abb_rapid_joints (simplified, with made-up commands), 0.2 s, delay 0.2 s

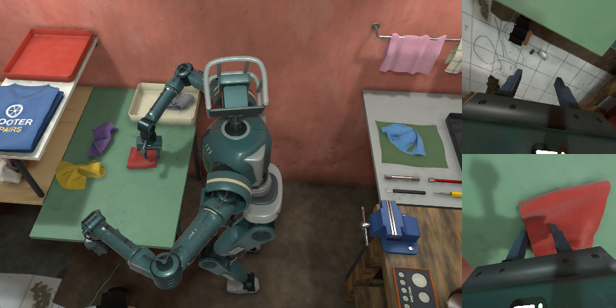R joints 81 44 -101 106 76 -74 -33, 437 -174 814, 5 1 -100, 99 15 5, 47. L joints 104 66 -107 99 95 -86 -48, 458 361 942, 0 0 -100, -98 -18 0, 66. Torso joints 364. Base. Camera -42 918 2274, 6 -61 -79, -100 -8 -1
T_ROB_R: MoveAbsJ [81.0,43.7,-100.6,106.3,76.1,-74.4,-33.2], v10, fine, tool0;
T_ROB_R: g_MoveTo 47.0;
T_ROB_L: MoveAbsJ [104.4,65.5,-106.6,98.6,95.3,-85.6,-47.9], v10, fine, tool0;
T_ROB_L: g_MoveTo 66.0;
Set_torso [364.5];
Set_base [0.0,0.0,0.0];

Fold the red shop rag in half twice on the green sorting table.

T_ROB_R: MoveAbsJ [80.6,43.3,-100.6,105.6,75.2,-73.7,-33.0], v20, fine, tool0;
T_ROB_R: g_MoveTo 36.6;
T_ROB_L: MoveAbsJ [104.4,65.4,-106.6,98.4,95.3,-85.7,-47.9], v10, fine, tool0;
Set_base [0.1,0.0,0.0];
